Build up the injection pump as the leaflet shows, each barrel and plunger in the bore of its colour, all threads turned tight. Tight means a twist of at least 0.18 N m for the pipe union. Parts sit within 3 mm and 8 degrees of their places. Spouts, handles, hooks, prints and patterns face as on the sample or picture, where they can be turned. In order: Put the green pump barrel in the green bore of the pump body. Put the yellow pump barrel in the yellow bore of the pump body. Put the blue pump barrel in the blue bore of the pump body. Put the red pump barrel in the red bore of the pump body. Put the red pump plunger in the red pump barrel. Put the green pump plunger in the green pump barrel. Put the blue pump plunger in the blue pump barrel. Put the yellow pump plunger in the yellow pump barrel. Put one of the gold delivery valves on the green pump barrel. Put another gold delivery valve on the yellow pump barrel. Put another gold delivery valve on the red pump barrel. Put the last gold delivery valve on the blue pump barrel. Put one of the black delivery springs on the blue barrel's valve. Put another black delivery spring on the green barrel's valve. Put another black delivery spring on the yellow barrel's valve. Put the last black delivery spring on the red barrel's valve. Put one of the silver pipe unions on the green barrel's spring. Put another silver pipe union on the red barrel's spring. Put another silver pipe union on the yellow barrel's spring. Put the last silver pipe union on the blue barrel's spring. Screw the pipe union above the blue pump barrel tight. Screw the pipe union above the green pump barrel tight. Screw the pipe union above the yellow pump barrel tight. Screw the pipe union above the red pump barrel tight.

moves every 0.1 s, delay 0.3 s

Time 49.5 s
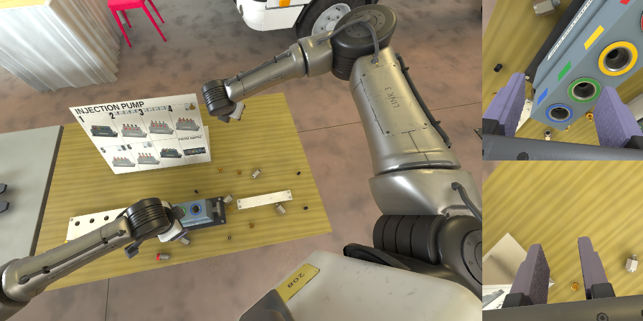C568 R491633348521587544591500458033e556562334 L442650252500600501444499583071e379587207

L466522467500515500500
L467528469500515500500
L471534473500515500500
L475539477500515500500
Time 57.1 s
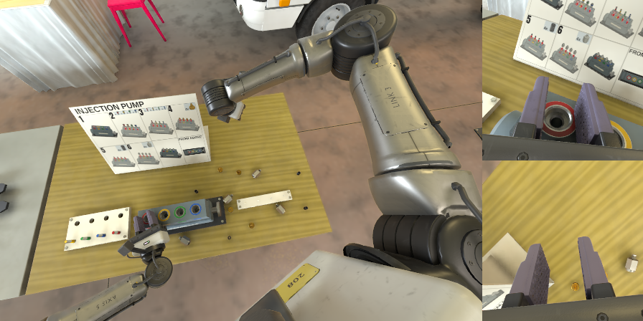C568 R491633348521587544591500458033e556562334 L415653260454509588589500546033e379605181

L500495496498500499500
L495491491493500496500
L489488487487500494500
L481490487484500492500
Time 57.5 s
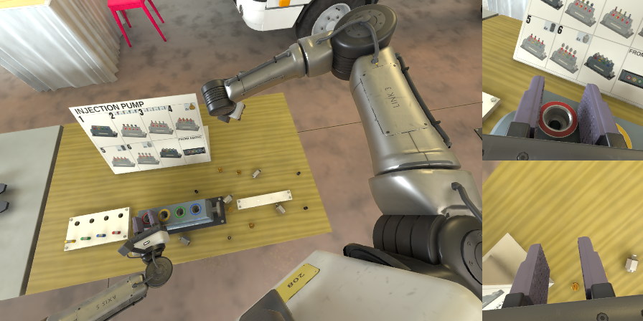C568 R491633348521587544591500458033e556562334 L416653260454509588589500546042e379605180

L475494489483500491500e490465474
L472499492483500491500e491464477
L472501493483500491500
L471504494483500491500
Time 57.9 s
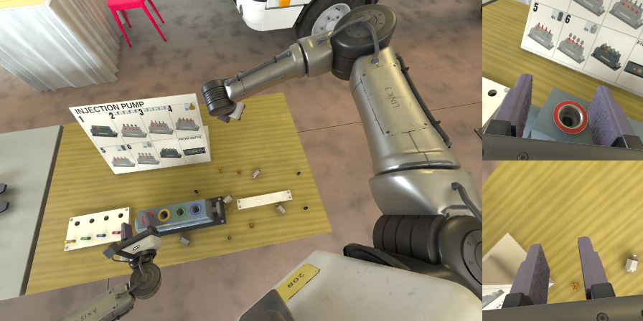C568 R491633348521587544591500458033e556562334 L411649255455526586589500546059e376596173

L471506494484500492500
L472508494484500492500
L473510494483500491500e500486489
L473512495483500491500e500489495
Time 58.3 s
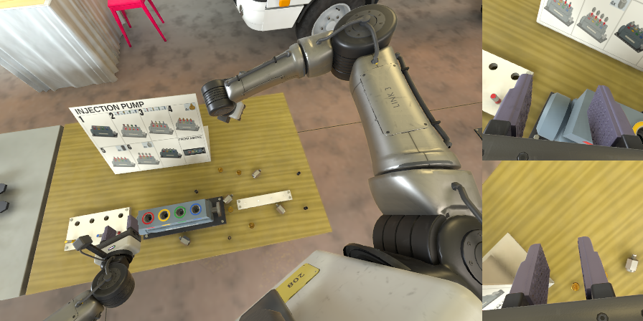C568 R491633348521587544591500458033e556562334 L400649252460551576589500546059e373583164

L474514495483500491500e499490500
L475516496483500491500e499494506
L476519495483499491500e498496508
L479522495483499491500e498499514
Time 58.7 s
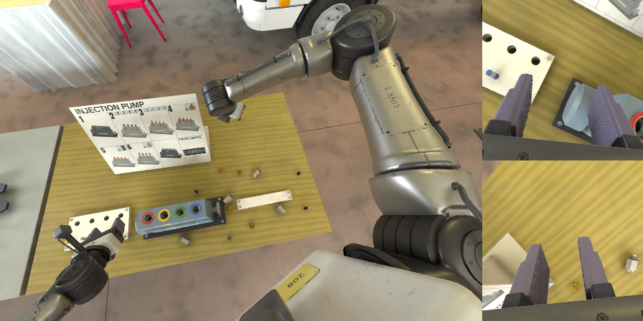C568 R491633348521587544591500458033e556562334 L388654250468572562589500546059e373577159

L482523495483500491500e498501516
L485525496483500491500e499506520
L488528496483500491500e499507526
L492529496483500491500e499504532
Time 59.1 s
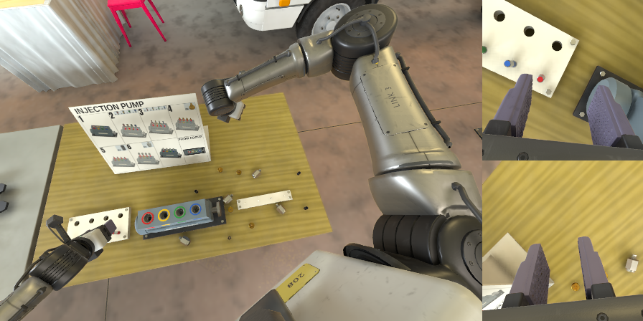C568 R491633348521587544591499458033e556562334 L378661248478588543589500546059e372574163

L494528497483500492500e500505533
L497524496483500492500
L500520496484500492500
L501511498490500495500
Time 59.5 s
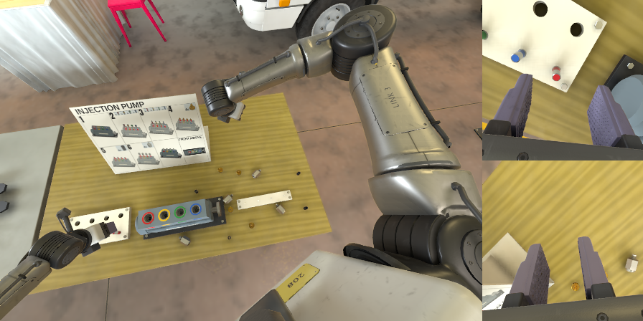C568 R491633348521587544591500458033e556562334 L374671247488597523589500546059e372577173

L501504499496500498500
L500500499
hold
L500501500500500500460
